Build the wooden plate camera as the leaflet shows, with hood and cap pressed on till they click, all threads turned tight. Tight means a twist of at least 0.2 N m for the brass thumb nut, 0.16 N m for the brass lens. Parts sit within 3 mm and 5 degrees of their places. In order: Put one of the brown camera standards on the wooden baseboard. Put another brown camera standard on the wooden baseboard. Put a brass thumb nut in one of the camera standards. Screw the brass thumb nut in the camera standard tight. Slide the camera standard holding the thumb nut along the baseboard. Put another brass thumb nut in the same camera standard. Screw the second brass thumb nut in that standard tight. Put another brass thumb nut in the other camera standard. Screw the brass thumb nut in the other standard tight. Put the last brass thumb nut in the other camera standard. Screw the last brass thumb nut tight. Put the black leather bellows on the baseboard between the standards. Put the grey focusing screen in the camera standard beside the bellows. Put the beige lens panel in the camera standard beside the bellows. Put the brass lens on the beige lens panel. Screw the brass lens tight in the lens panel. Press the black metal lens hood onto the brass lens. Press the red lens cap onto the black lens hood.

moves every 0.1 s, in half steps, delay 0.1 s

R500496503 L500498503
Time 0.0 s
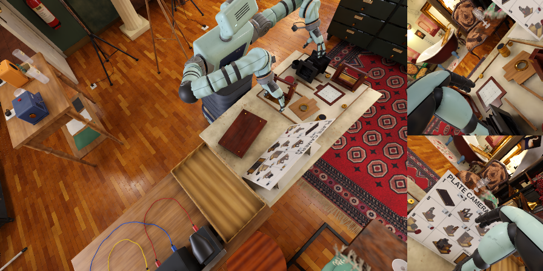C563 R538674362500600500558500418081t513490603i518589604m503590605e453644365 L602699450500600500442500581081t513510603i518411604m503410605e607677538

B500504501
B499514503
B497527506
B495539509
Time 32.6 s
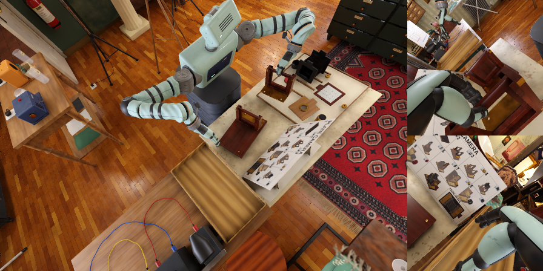C563 R465695333500600500578500437081t513490603i518589604m503590605e375660368 L557691417500600500565500576004t513470604i519453605m508454605e594679495

L459414464
L440438443500498500500
L427464430
L421484426497498500500
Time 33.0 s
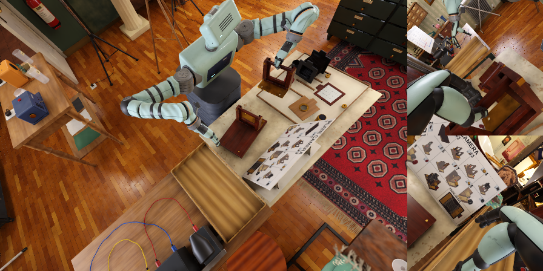C563 R465695333500600500578500437081t513490603i518589604m503590605e375660368 L549673409500600501565499576004t513470604i519453605m508454605e592668480

L420494427497496500500
L420496427
L419498424e454498408
L419498424497498500500e447500410
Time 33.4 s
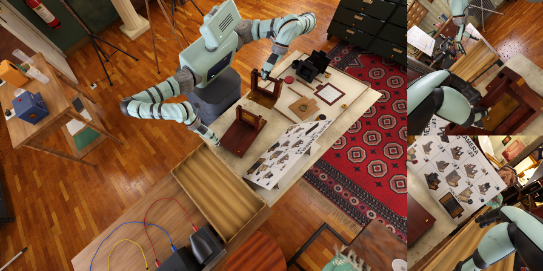C563 R465695333500600500578500437081t513490603i518589604m503590605e375660368 L534671394500600502563499577004t513470604i519453605m508454604e585663459

L421498426
L421498426496498502500
L421504426494496501500
L424518431
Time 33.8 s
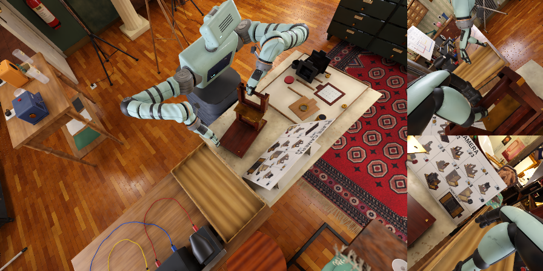C563 R465695333500600500578500437081t513490603i518589604m503590605e375660368 L515671374500600502563498578004t513470604i519453605m508454605e572661441

L438546443
L452574457
L474594475
L490604493499498502500
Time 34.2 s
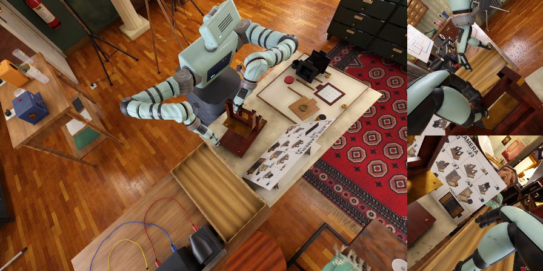C563 R465695333500600500578500437081t513490603i518589604m503590605e375660368 L502679362501600501561499579004t513470604i519453605m508454604e561665429

L499604502
L500596503
L499578504
L499556504
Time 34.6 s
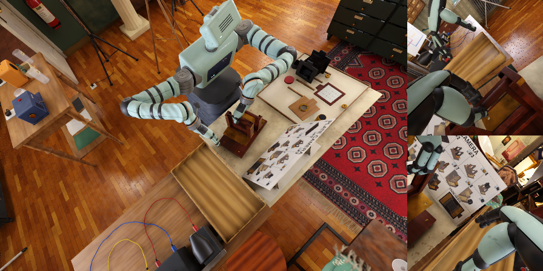C563 R465695333500600500578500437081t513490603i518589604m503590605e375660368 L500702359500600501561499579004t513470604i519453605m508454605e563680428

L500528503
hold
hold
hold
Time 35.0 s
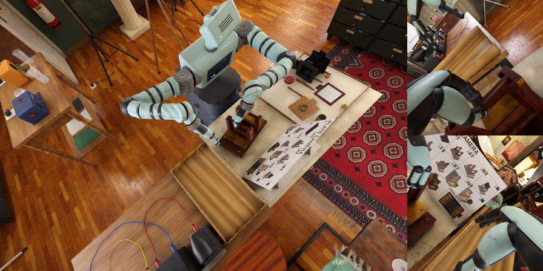C563 R465695333500600500578500437081t513490603i518589604m503590605e375660368 L500713359500600500561500579004t513470604i519453605m508454604e564685429

hold
hold
hold
L502492504
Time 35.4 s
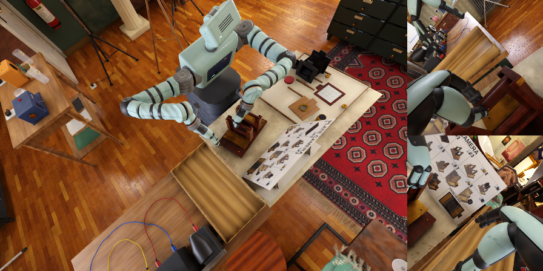C563 R465695333500600500578500437081t513490603i518589604m503590605e375660368 L500713359500600500561500579004t513470604i519453605m508454604e564685429

hold
L499494504
hold
L497496500
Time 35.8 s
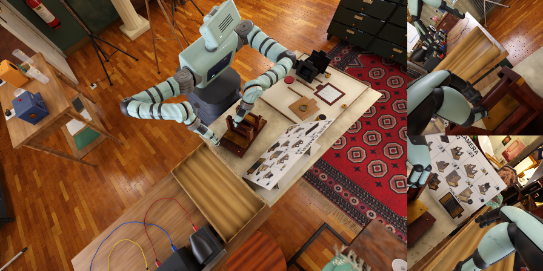C563 R465695333500600500578500437081t513490603i518589604m503590605e375660368 L500713359500600500561500579004t513470604i519453605m508454604e564685429

L488498486500504500500
L476502472502506501500
L473504470500506503500
L476502475499504502500
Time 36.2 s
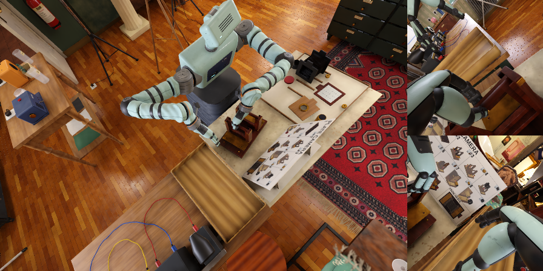C563 R465695333500600500578500437081t513490603i518589604m503590605e375660368 L497714356500600501563499578004t513470604i519453605m508454604e560686426

L487498488
hold
hold
hold
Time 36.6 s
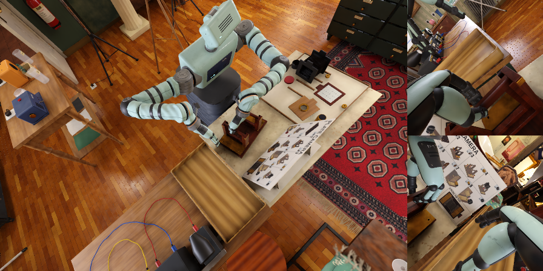C563 R465695333500600500578500437081t513490603i518589604m503590605e375660368 L494715352499600501564499577004t513470604i519453605m508454604e556686424

hold
L500496503502500501500
hold
L500500503
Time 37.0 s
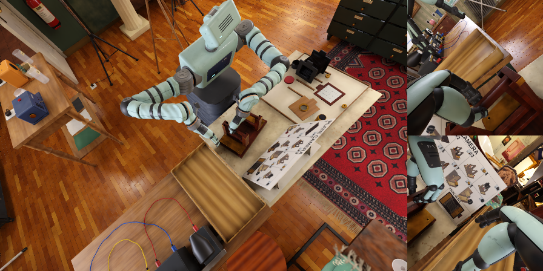C563 R465695333500600500578500437081t513490603i518589604m503590605e375660368 L494715352499600501564500577004t513470604i519453605m508454604e556686424

L500504503
L500506503
L501506506499498502500
L502504507
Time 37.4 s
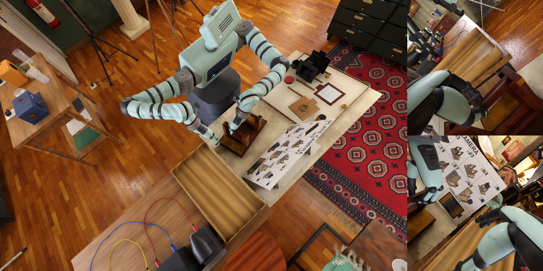C563 R465695333500600500578500437081t513490603i518589604m503590605e375660368 L494716352499600502564499577004t513470604i519453605m508454604e556688424

L504502508496500502500
L504500508
L504500508498500503500
L502500507498500503500
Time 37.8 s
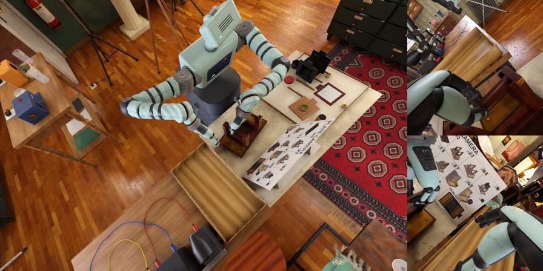C563 R465695333500600500578500437081t513490603i518589604m503590605e375660368 L495718352497600500564502577004t513470604i519453605m508454604e557690425

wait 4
L500496503t503483494i499509497m498508496
Lt501496499i500502499m500502499
Lt500501500i500499500m500499500
Lt500501500i500498500m500499500
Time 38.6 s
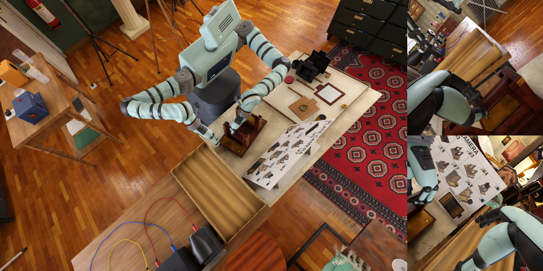C563 R465695333500600500578500437081t513490603i518589604m503590605e375660368 L495719353496600499564503577005t514471604i519453605m508454605e558691426

Lt500501500i499498500m500498500
Lt500502500i499498500m500498500
Lt500506500i500493500m500492500
Lt499510500i501490500m499489500
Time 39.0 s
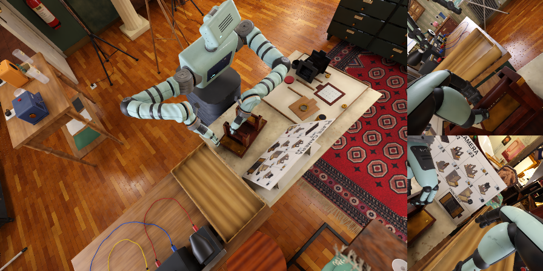C563 R465695333500600500578500437081t513490603i518589604m503590605e375660368 L495719353496600499564503577011t513474604i518450605m508451605e558691426

Lt499507500
Li501495500
Lm498499500
hold
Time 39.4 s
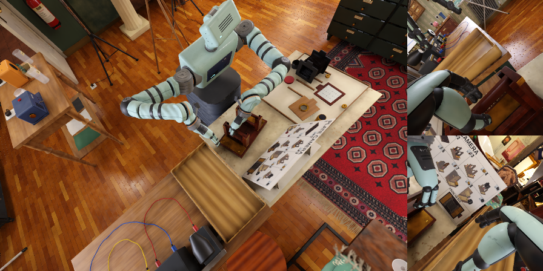C563 R465695333500600500578500437081t513490603i518589604m503590605e375660368 L495719353496600499564503577028t512481604i520441605m507440605e558691426

L500492503m499500500
L500474503
L500458503t500499500
L499456504
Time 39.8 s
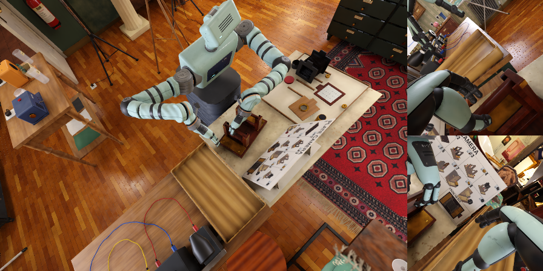C563 R465695333500600500578500437081t513490603i518589604m503590605e375660368 L495717353496600499564503577029t512482604i520440605m505440605e558689425

L499464504
L500480503
hold
hold
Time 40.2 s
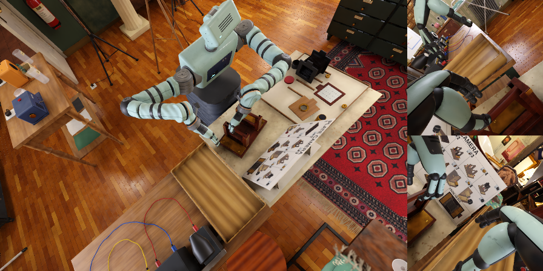C563 R465695333500600500578500437081t513490603i518589604m503590605e375660368 L495710353496600499564503577028t512481604i520440605m506440605e558685425

hold
Lt500502501i500497501m500501500
Lt500509502i499489502m499511493
Lt500519501i496479501m499520479
Lt500525499i494476498m499519467
Lt501521497i495482496m501512470
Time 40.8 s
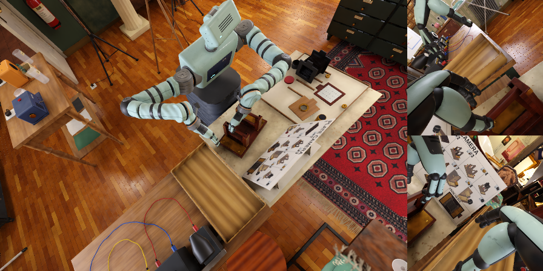C563 R465695333500600500578500437081t513490603i518589604m503590605e375660368 L495710353496600499564503577033t512486606i519433607m505447601e558685425

Li496491497m501504481
Lm500501490
Lm500500494
Lt500501500m500500497
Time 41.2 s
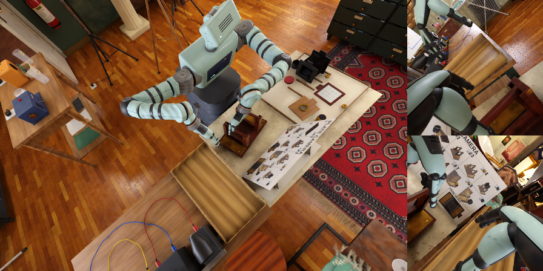C563 R465695333500600500578500437081t513490603i518589604m503590605e375660368 L495710353496600499564503577059t513509603i513412604m505463566e558685425

hold
hold
L515476506500496500500t499495501i500501500
L533458512500490500500t500489501i500506501
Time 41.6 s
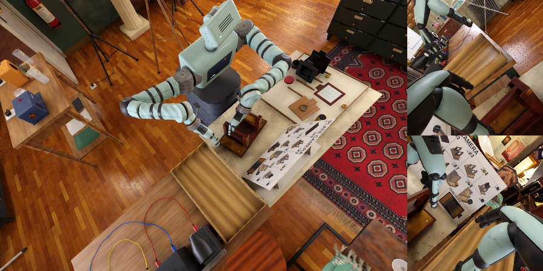C563 R465695333500600500578500437081t513490603i518589604m503590605e375660368 L495710353496600499564503577061t513511603i513411604m505463563e558685425

L563466520500482500500t500489501i500511501
L591482526500474500500t500488500i500511500
L603492530500470500500t500488500i500508499
L606496529501470498500t500488500i500508499
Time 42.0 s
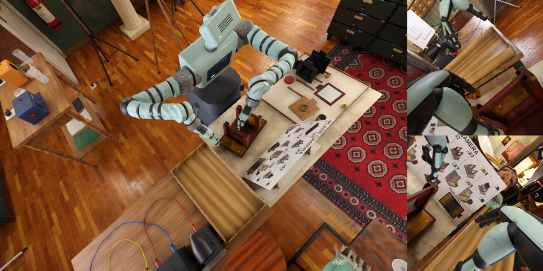C563 R465695333500600500578500437081t513490603i518589604m503590605e375660368 L505704356496600498555504583045t513500605i513421606m505463563e567681432

L606498529501470498500t500494500i500510500
L606498529501470498500t500496500i500505500
L606498529501468498500t500497500i500505500
L606498529501468498500i500503500
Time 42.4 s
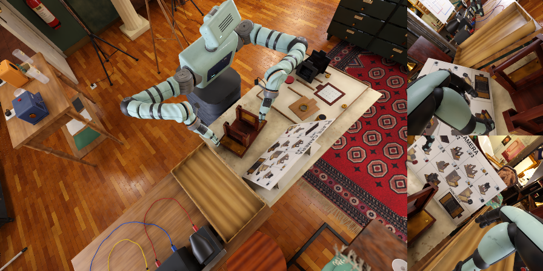C563 R465695333500600500578500437081t513490603i518589604m503590605e375660368 L528704362497600497534504594028t513488605i513433605m505463563e580680445

L606498529503470500500t500499500
L607498528503470500500t501490498i501512498m500500498e527504550
L607498528501468498500t500497500i500503500m500500499
L604496528501468498500t500501500i500498500m500500501
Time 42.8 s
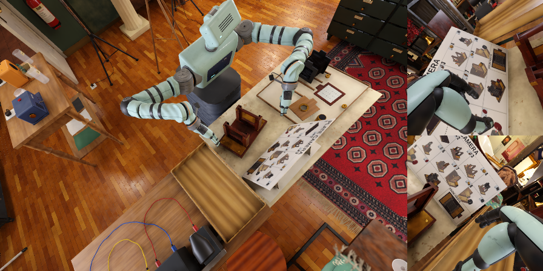C563 R465695333500600500578500437081t513490603i518589604m503590605e375660368 L555704369497600498508502600021t513484604i513438605m505463562e588680458

L603496530501470498500m500500501
L606498529501470498500
L606498529501468498500t500501500
L606496529501468498500
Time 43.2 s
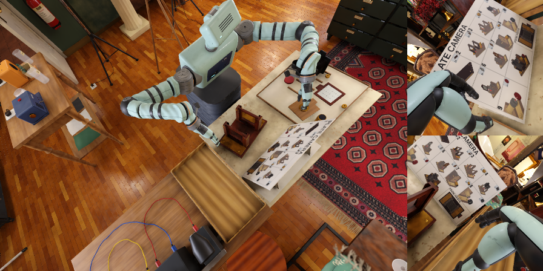C563 R465695333500600500578500437081t513490603i518589604m503590605e375660368 L578704375498600498485502599022t513485604i513437605m505464562e592679469

L606498529501470498500
L604498528501470498500
L604498528501468498500
L604498528501468498500
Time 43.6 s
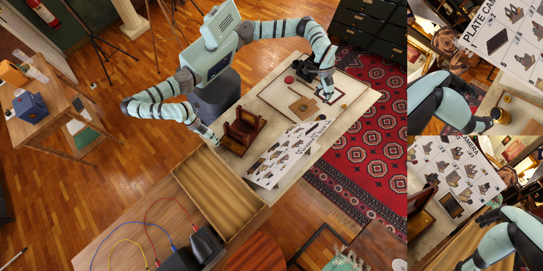C563 R465695333500600500578500437081t513490603i518589604m503590605e375660368 L602704381499600499462501592023t513485604i513436605m505464562e593679475

L604496528500468497500
L604496528500468497500
L604500528501470498500
L602506527501470498500
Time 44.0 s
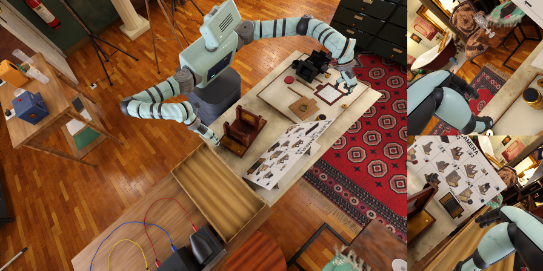C563 R465695333500600500578500437081t513490603i518589604m503590605e375660368 L625704387499600499441500580023t513485604i513436605m505464562e593678477

L595524524500472497500
L582548521500474497500
L555576514500482497500
L530594507500490497500
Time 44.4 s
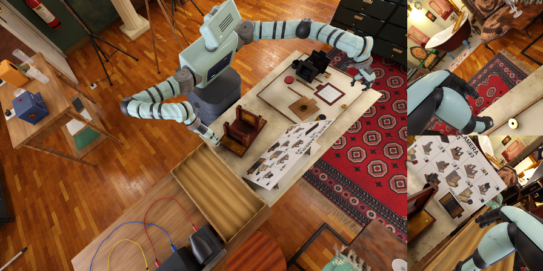C563 R465695333500600500578500437081t513490603i518589604m503590605e375660368 L646710393499600500425499566023t513485604i513436605m505464562e592680472

L511600506
L499596502
L497578500
L497556500
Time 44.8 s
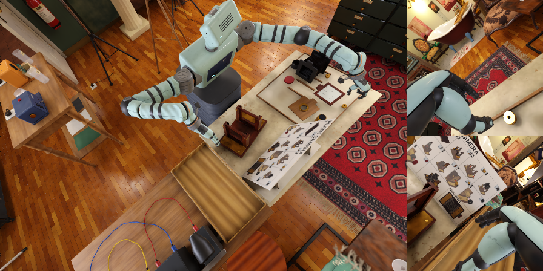C563 R465695333500600500578500437081t513490603i518589604m503590605e375660368 L651732394499600500422500563023t513485604i513436605m505464562e592690471

L496528502
hold
hold
L499496502
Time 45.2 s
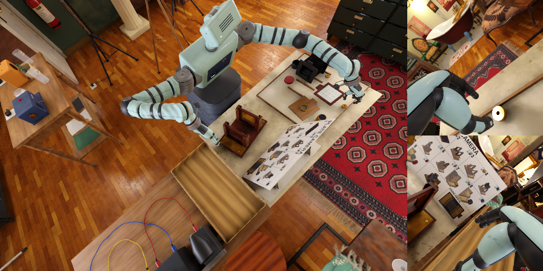C563 R465695333500600500578500437081t513490603i518589604m503590605e375660368 L650740394500600500422500563023t513485604i513436605m505464562e592694471

hold
hold
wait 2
L496496502
hold
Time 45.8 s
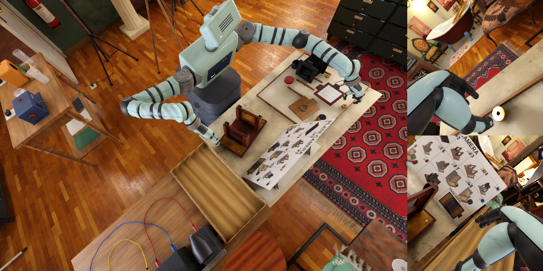C563 R465695333500600500578500437081t513490603i518589604m503590605e375660368 L650740394500600500422500563023t513485604i513436605m505464562e592694471

L496496502
hold
hold
L496524502e496506489
L495552504
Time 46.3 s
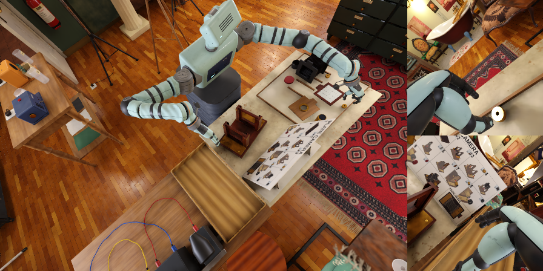C563 R465695333500600500578500437081t513490603i518589604m503590605e375660368 L650740393500600500422500563023t513485604i513436605m505464562e592694471

L495556504
L495548504502500501500
L498524503
hold
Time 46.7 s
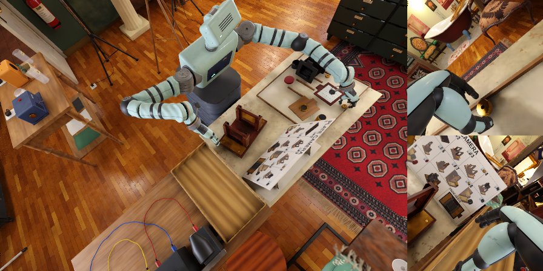C563 R465695333500600500578500437081t513490603i518589604m503590605e375660368 L649752394499600500422499563023t513485604i513436605m505464562e590698470

hold
hold
Lt500497500i500499500
Lt500495500
hold
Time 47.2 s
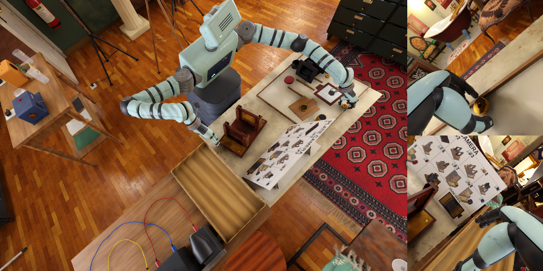C563 R465695333500600500578500437081t513490603i518589604m503590605e375660368 L649753394499600500422499563023t513485604i513435605m505464562e590699470

Lt500496500
Lt500496500
hold
Lt500497500
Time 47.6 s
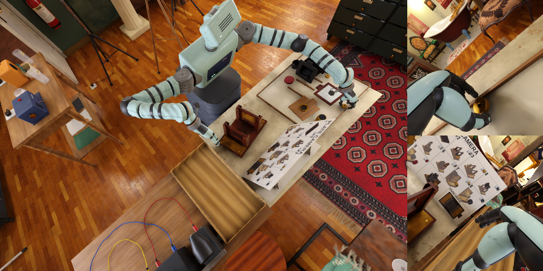C563 R465695333500600500578500437081t513490603i518589604m503590605e375660368 L649753394499600500422499563018t513479604i513434605m505464562e590699470

Lt500497500
Lt500497500
Lt500497500
Lt500501500
Lt500498499i500505500
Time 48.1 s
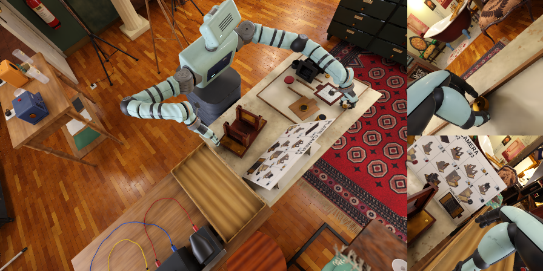C563 R465695333500600500578500437081t513490603i518589604m503590605e375660368 L649753394499600500422499563015t513476605i513434605m505464562e590699470

Lt500493498i501509499m500500498
Lt501488496i501514498m500500497
hold
Lt501488497i501513498m500500497
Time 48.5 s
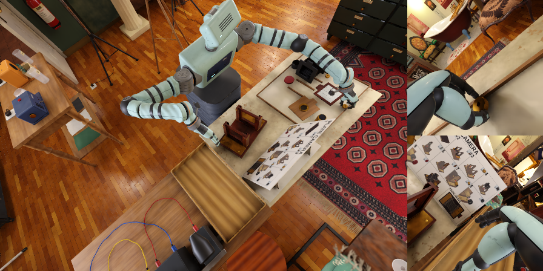C563 R465695333500600500578500437081t513490603i518589604m503590605e375660368 L649752394499600500422499563011t513474604i513437605m505463560e590699470

Lm500500497
Li501511498
Lm500500497
hold
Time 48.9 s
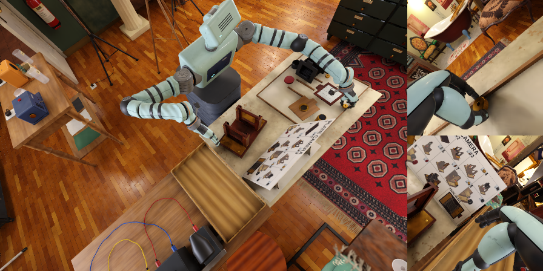C563 R465695333500600500578500437081t513490603i518589604m503590605e375660368 L649752394500600500422500563010t512473604i513439605m505463557e590699470

Lm500500498
Lm500500498
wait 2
L499498502m500499499
L499496502
hold
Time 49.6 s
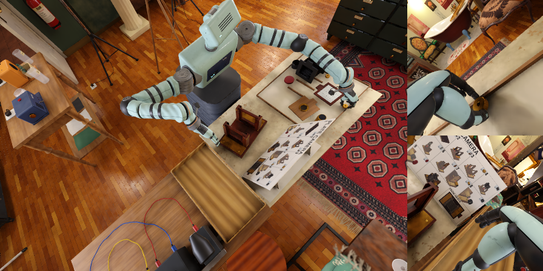C563 R465695333500600500578500437081t513490603i518589604m503590605e375660368 L649752394500600500422500563010t512473604i513439605m505463554e590699470

hold
hold
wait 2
Lt503488497
hold
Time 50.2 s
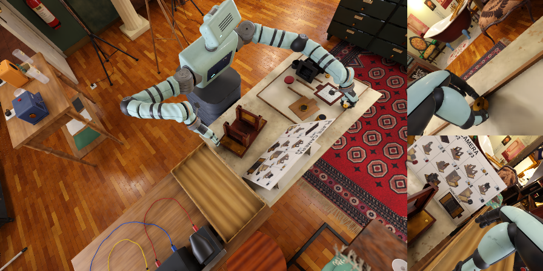C563 R465695333500600500578500437081t513490603i518589604m503590605e375660368 L649752394499600500422499563010t512473604i513439605m505462553e590699470

hold
L493468502
L484438501500502497500
L463422500500508497500t501487496i501513497
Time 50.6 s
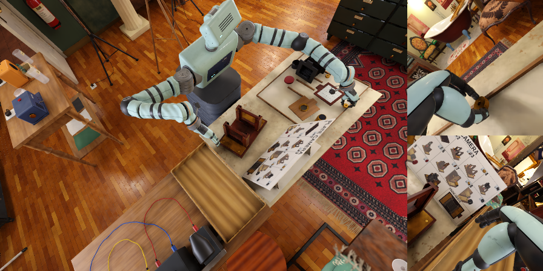C563 R465695333500600500578500437081t513490603i518589604m503590605e375660368 L649748393500600500422499563008t514472604i513439605m505462553e591698471

L438418496500512500500
L419428494500514503500
L406444495500514503500t500494498i501506499
L398464493502512501500t500496499e506478519
